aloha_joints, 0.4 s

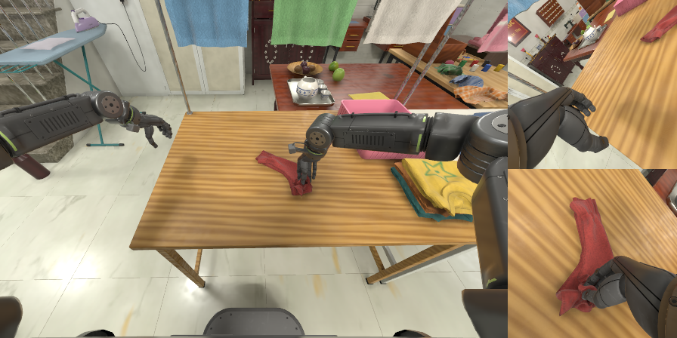R joints 99 37 -117 92 91 -64 52, 518 -164 816, -50 -2 -87, 87 3 -50, 0, tips 15 33 104, 20 47 106, 4 44 105, -10 39 102, -23 40 92. L joints 99 54 -110 74 109 -43 -17, 636 321 893, 0 0 -100, -87 50 0, 46, tips 12 -10 105, 18 -69 105, 3 -69 105, -11 -69 102, -23 -71 92. Torso joints 637. Base. Head 0 48. Camera 133 1 1305, 67 0 -75, 0 -100 0
[1.731, 0.938, -1.923, 1.287, 1.902, -0.750, -0.293, 0.57, 0.012, -0.010, 0.105, 0.018, -0.069, 0.105, 0.003, -0.069, 0.105, -0.011, -0.069, 0.102, -0.023, -0.071, 0.092, 1.728, 0.644, -2.047, 1.609, 1.581, -1.110, 0.916, 0.00, 0.015, 0.033, 0.104, 0.020, 0.047, 0.106, 0.004, 0.044, 0.105, -0.010, 0.039, 0.102, -0.023, 0.040, 0.092, 0.637, 0.000, 0.000, 0.000, 0.001, 0.839]

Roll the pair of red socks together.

[1.731, 0.939, -1.923, 1.288, 1.903, -0.750, -0.293, 0.57, 0.012, -0.010, 0.105, 0.018, -0.069, 0.105, 0.003, -0.069, 0.105, -0.011, -0.069, 0.102, -0.023, -0.071, 0.091, 1.682, 0.584, -2.018, 1.465, 1.700, -1.183, 0.797, 0.00, 0.017, 0.064, 0.087, 0.016, 0.028, 0.097, 0.004, 0.035, 0.101, -0.010, 0.039, 0.102, -0.023, 0.040, 0.092, 0.637, 0.000, 0.000, 0.000, 0.001, 0.839]
